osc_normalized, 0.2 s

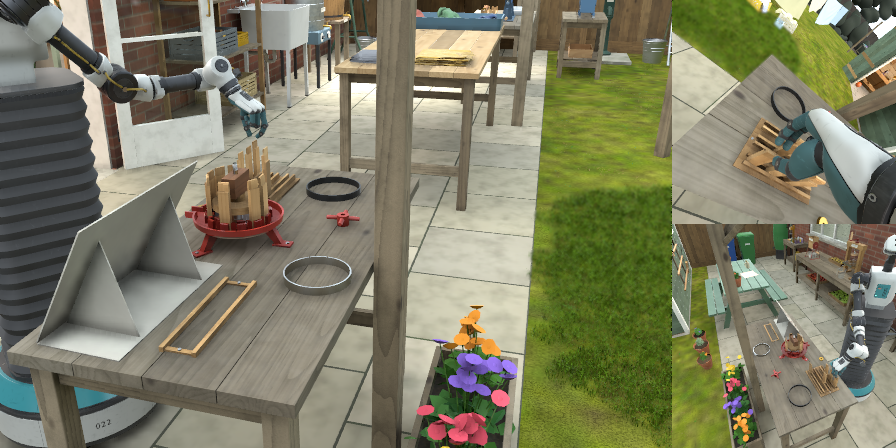R 615 -202 919, 0 0 -100, 65 -76 0, 16, tips 15 31 125, 24 62 126, 6 62 125, -10 40 66, -21 39 60. Base. Camera -299 -2093 1509, 50 77 -40, 84 -55 -1

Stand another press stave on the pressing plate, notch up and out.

[0.000, 0.002, 0.000, 0.000, 0.000, 0.000, 0.67, 0.000, 0.000, 0.000, 0.000, 0.000, 0.000, 0.000, 0.000, 0.000, 0.000, 0.000, 0.000, 0.000, 0.000, 0.000, 0.000, 0.000, 0.000]
